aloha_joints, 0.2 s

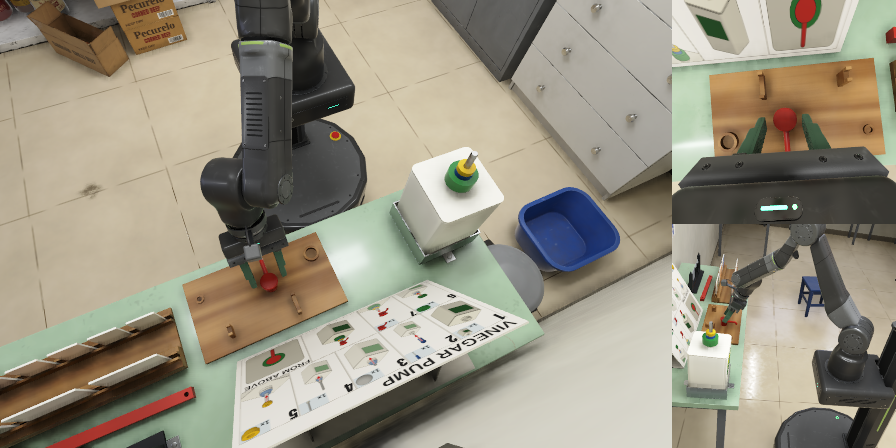R joints 26 45 86 22 28 -43, 572 -271 817, 43 -1 -90, -2 -100 0, 51. Torso joints 392. Camera 829 -269 1546, -38 21 -90, 42 91 4
[0.451, 0.782, 1.502, 0.391, 0.482, -0.747, 0.46, 0.392]

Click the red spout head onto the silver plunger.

[0.450, 0.811, 1.490, 0.414, 0.460, -0.769, 0.46, 0.392]
